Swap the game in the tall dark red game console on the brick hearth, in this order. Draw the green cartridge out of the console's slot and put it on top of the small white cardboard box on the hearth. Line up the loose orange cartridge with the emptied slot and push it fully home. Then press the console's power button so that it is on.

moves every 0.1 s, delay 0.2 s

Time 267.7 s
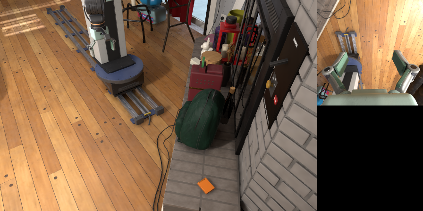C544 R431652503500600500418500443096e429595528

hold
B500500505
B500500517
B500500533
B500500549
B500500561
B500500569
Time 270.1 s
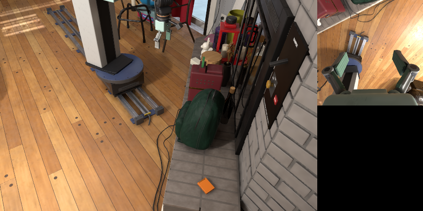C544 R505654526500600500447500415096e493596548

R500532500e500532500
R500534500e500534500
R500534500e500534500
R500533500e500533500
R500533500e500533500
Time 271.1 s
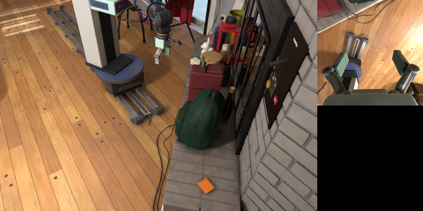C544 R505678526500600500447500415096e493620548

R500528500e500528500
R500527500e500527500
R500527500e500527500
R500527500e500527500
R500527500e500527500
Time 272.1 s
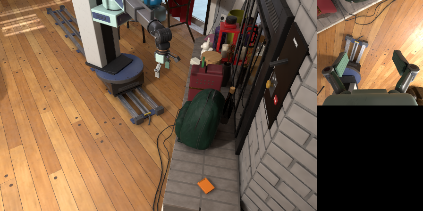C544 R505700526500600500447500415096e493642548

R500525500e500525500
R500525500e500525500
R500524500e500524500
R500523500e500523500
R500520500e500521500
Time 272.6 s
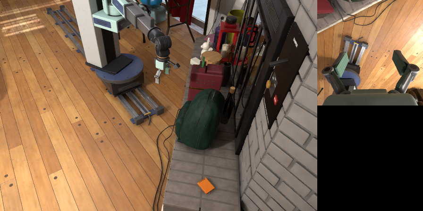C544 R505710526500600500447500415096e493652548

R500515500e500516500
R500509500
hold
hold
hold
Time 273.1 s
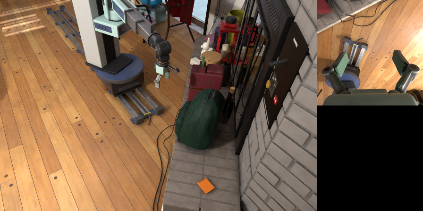C544 R505717526500600500447500415096e493660548

R505498506499499497486
R510495515498498494500
R521488530496496488500
R530483543494494483500
R539477554492492479500
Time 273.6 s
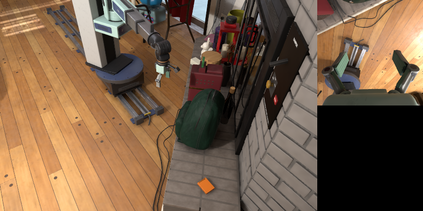C544 R506717528503600499448501415093e493659550

R543474559491491477500
R546473562491491476500
R547473562492491476500
R550474561492491476500
R552476560491491476500
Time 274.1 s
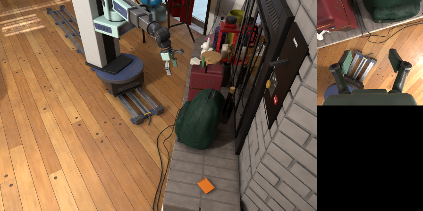C544 R522708549532594490458505409082e491654574

R556480557489492475500
R558484553487493474500
R556491543487494473500
R549497532488494474500
R534501519491495479500
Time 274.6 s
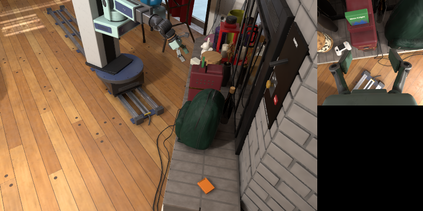C544 R544699572562577483470503405082e492655599

R520503509495496485500
R509502503498497491500
hold
hold
hold
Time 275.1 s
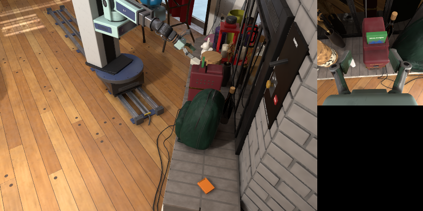C544 R555699579579558481476500403082e493664609

hold
R505504496
R510507491500499500500
R518513484500498500500
R524517479500497500500
R526518480500497500500
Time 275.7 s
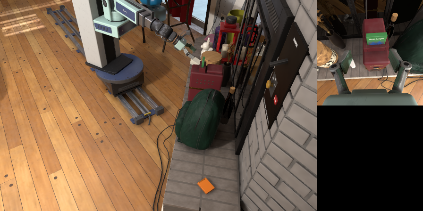C544 R556700578580557481477500403082e494665607

R524517484
R520514490
R516512494
R511508497
hold
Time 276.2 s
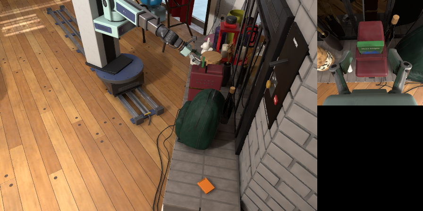C544 R565706571580557484480500402082e503671599

hold
R500500500500500500460
R500500500500500500460
R500500500500500500460
hold
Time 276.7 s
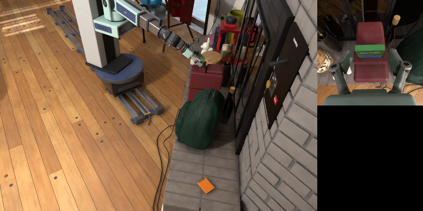C544 R568708570580557484480500402082e505672598

R500500500500500500460
R500500500500500500490
R500501500500500500490
R500501500500500500490
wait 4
R500494500
R500487500
R500476500
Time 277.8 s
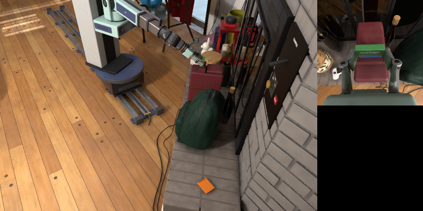C544 R568708570581557484480500402059e505672598

R500465500
R498461501500503501500
R494457505501507503500
R484464520505515506500
R475476537510521509500
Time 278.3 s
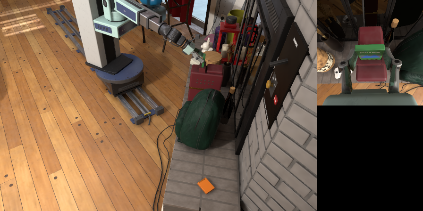C544 R568701570579559484480500402059e506665598

R473491554516525508500
R475499564519527506500
R482508570523527504500
R489514574525527502500
R498521575526526501500
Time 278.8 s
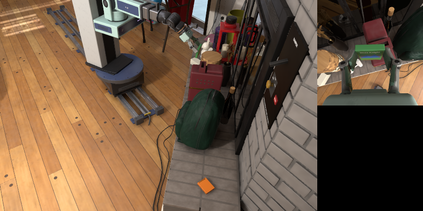C544 R560691585568569474455511411059e503653617

R504526577527525500500
R510530577527524500500
R514534578527524500500
R516538577527523500500
R518540577527522500500
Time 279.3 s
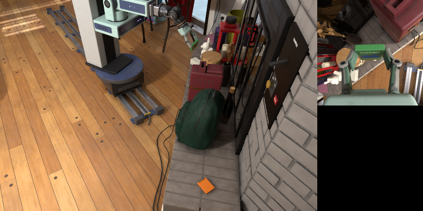C544 R559699615558578477428536441059e505655641

R517542576527522501500
R518543575526521502500
R517546574526521503500
R516548573526521503500
R516550571526521504500
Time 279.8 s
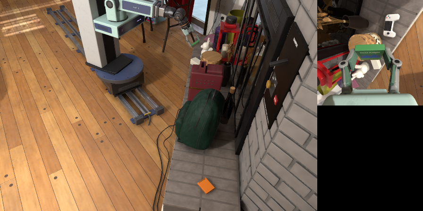C544 R566715645552585489415549481059e513664659

R515552570526521505500
R514555568526520506500
R513557566526520506500
R513559560525520506500
R512557553524520506500
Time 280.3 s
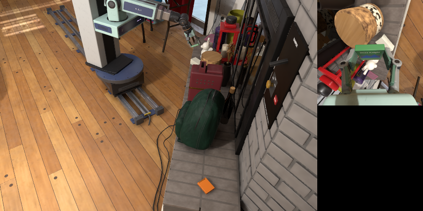C544 R572735673546589505413544523059e522679674

R510548540520516505500
R507535528515512504500
R504520515
R502509507
hold
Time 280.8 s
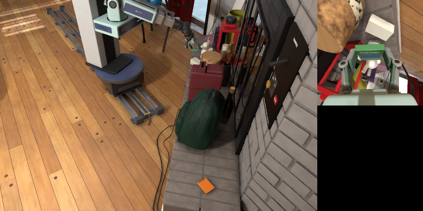C544 R577756693543588521420526554059e529697683

hold
hold
R501505502501502500500
R503512504503505501500
R507525508507509501500
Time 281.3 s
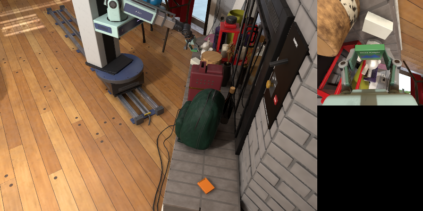C544 R577758695542588523421523557059e530699683

R510537512511514502500
R512548514515518502500
R512554514517519503500
R509550511516517503500
R506543508514513502500
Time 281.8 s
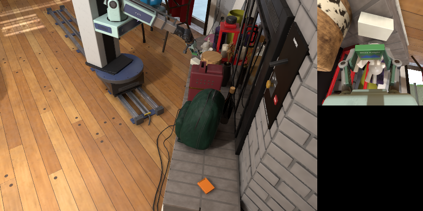C544 R580770699544586527431514571059e532708685

R503532504510508501500
R502525502
R500520501
R500516500
R500511500
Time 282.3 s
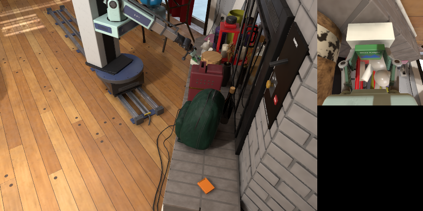C544 R583786701547582533442501581059e534725684

hold
hold
R500502500500500501500
hold
hold
hold
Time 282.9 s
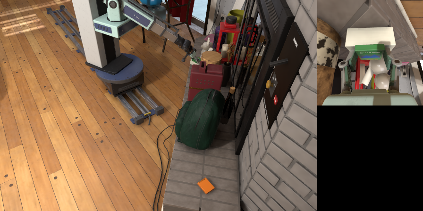C544 R583788701547582533442501582059e535728684

R500502500500500500520
hold
hold
hold
hold
hold
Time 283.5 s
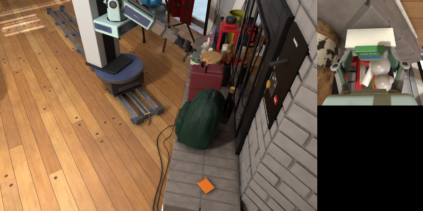C544 R583789701547582533442501582079e535729684

R500496500
R500488500
R498474500500499500504
R494457501498497499500
R488443500496494498500
R480433498493489496500
R475430492491486495500
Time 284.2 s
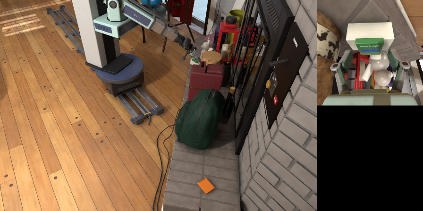C544 R582783701547582533441501581081e534723684

R472429485489483494500
R472431477488481495500
R473433469488480495500
R475436462488480496500
R476439456488480495500
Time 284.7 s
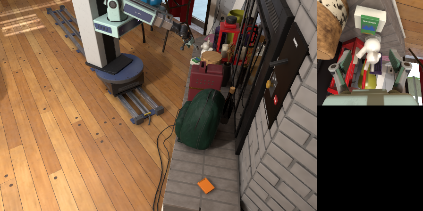C544 R573755698546583531428514568083e524698682

R479441451488480495500
R481444447487480495500
R483446443487480495500
R485448441487481495500
R487451440487482495500
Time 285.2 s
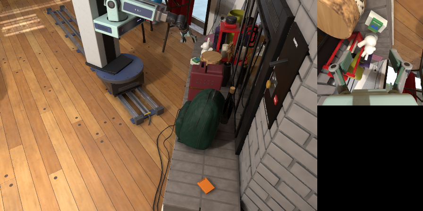C544 R564730681543585530414529542083e515676669

R490453440487483494500
R493460447489485495500
R496469458491489496500
R498480472494493497500
hold
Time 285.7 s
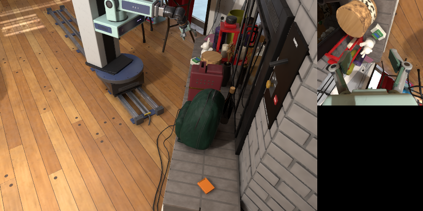C544 R558711658542587525409540514083e511660653

R500496493
hold
hold
hold
B500500499
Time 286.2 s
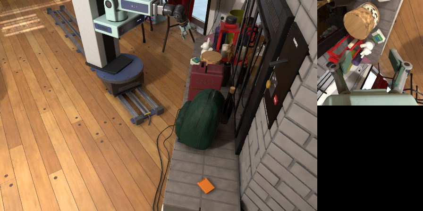C544 R558706651543587523410543507083e510656648

B503498494
B509496485
B517493473
B524490461
B531487451
B537486442
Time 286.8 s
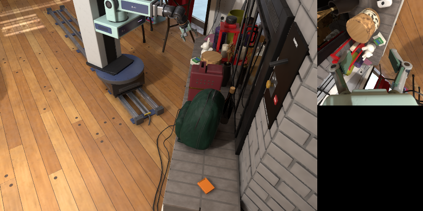C544 R558706642544587521410543510083e510656641

B543486434
B549486428
B553488424
B556491420
B557493419
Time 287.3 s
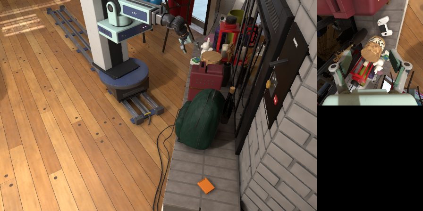C544 R555706593548587511415543529083e508656603

B557497419
B555501421
B552503425
B547505431
B542508438
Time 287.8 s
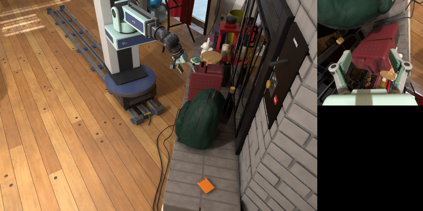C544 R542706534549587497427543553083e500656556

B535509446
B528508456
B521506466
B510503477
B502501488
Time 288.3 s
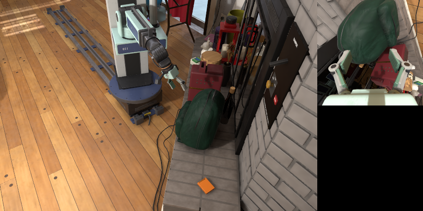C544 R526706497547587487440543568083e490656528

hold
hold
hold
hold
R503505493499498501500
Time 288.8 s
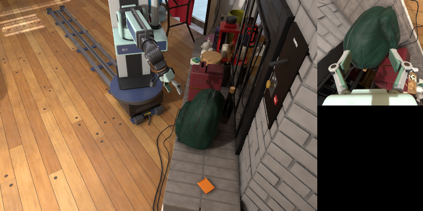C544 R521706492547587485443543570083e487656524

R508511483499494502500
R516522466498489504500
R523531452497484506500
R528539441496480508500
R530543435495478509500
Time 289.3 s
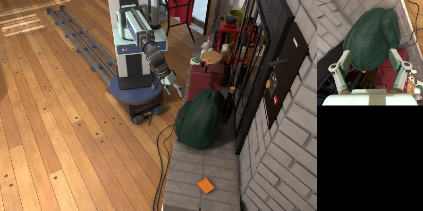C544 R523709487546588486439543567083e489658519

R531545433495477510500
R532545433495476511500
R533546434496476511500
R533546434496476511500
R534547435496476511500
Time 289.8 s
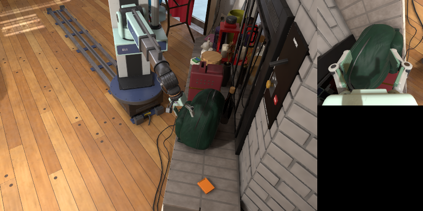C544 R535725463538592493418537543083e504670490

R534547436496475512500
R534548436496475512500
R533550438496474512500
R533553440496474512500
R532556442496473512500
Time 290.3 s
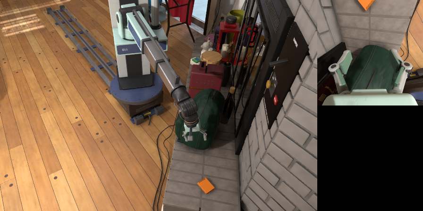C544 R548744437524597499404524510083e524684460

R530561445496473511500
R529564448497472510500
R525567454497472510500
R522566459498473509500
R516557470499478506500
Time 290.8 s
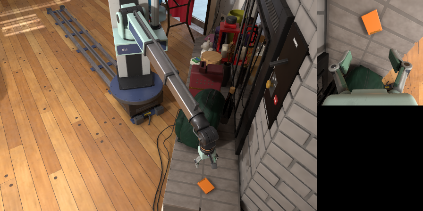C544 R561766414509600500404509473083e545704436

R510543480500484504500
R505526490500490502500
R502513496
hold
hold
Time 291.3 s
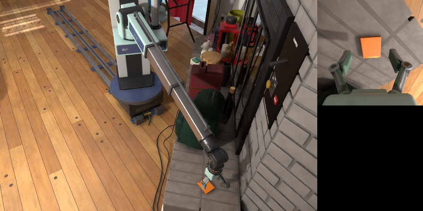C544 R567787402500600500415500447083e556723423

hold
hold
R500508499500500500497
R499517499
R499528498
R498533498
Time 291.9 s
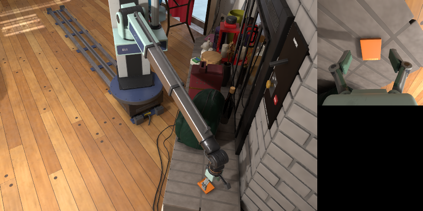C544 R567789402500600500416500445083e556724423

R499531499
R499525499
R500515500
R500508500
hold
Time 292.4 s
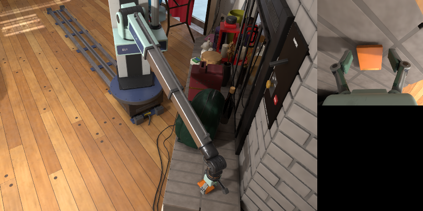C544 R566800401500600500416500445080e556734422

R500501500500500500460
R500500500500500500460
R500500500500500500460
hold
R500500500500500500460
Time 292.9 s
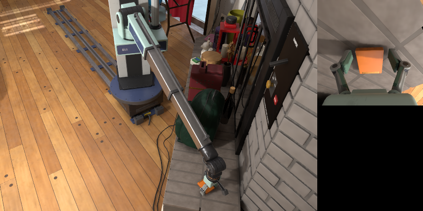C544 R566802401500600500416500445080e556736422

R500500500500500500490
R500500500500500500490
R500500500500500500490
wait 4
R500491500
R500480500
R499463501499500499500
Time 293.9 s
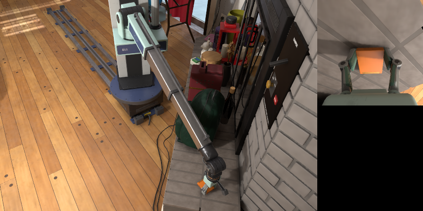C544 R566802401500600500416500445059e556736422

R497449503
R493435505497499497500
R489426508495498496500
R485422511494497495500
R482420513494496495500
